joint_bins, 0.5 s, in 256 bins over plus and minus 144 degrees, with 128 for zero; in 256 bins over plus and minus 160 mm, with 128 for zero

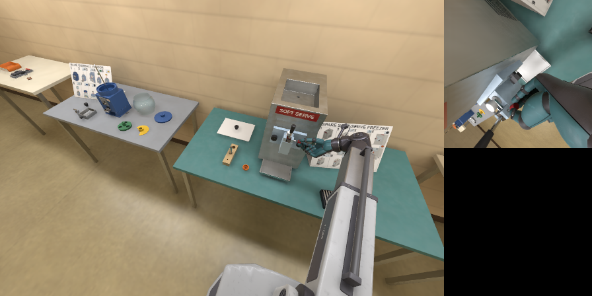R joints 13 86 185 53 -92 71, 731 47 328, 1 100 -1, 17 -1 -98, 8, tips 16 37 121, 23 61 122, 7 59 123, -8 28 65, -17 30 57. Torso joints 704. Base. Head 21 48. Camera 27 199 961, 62 24 -75, 36 -93 0

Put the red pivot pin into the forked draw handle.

127 128 122 128 129 129 0 129 128 128 128 128 128 128 127 128 128 128 128 128 128 128 128 128 128 128 128 128
